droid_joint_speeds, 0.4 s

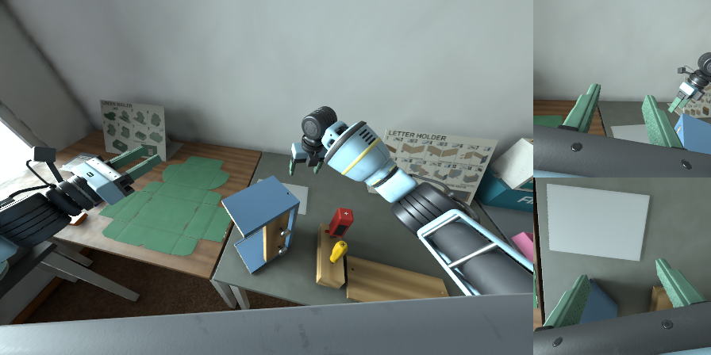R joints 77 21 -53 75 52 -100 37, 592 -164 988, 17 2 -99, 6 -100 -1, 80. L joints 20 75 -16 131 9 -9 65, 477 263 1161, 82 -58 0, -58 -82 1, 52. Torso joints 496. Base. Head -3 45. Camera 124 -4 1424, 71 -4 -70, -5 -100 0

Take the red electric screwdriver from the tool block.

[0.15, 0.46, -0.20, 0.70, 0.57, -0.24, 0.67, 0.40, 0.00, 0.00, 0.00, 0.00, 0.00, 0.00, 0.00, 0.53, 0.000, 0.000, 0.000, 0.000, 0.00, 0.00]
